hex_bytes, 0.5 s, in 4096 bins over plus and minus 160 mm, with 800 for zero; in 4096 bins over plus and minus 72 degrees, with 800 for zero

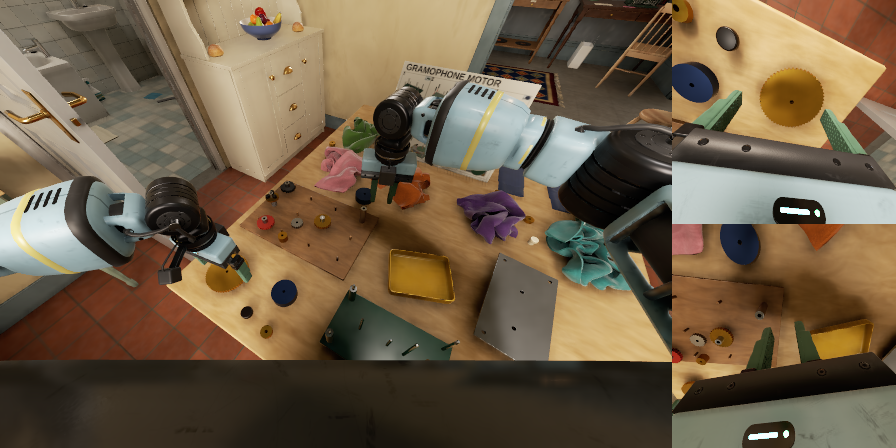R 115 402 400, 1 100 -1, 98 -2 -18, 30. L -256 469 239, 0 100 0, -93 0 37, 110. Base. Head 0 52. Camera 533, 0 79 62, 100 0 0

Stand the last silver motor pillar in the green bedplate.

898627963800804800BAF7EC87B81E7FF8007E6000800800800800800
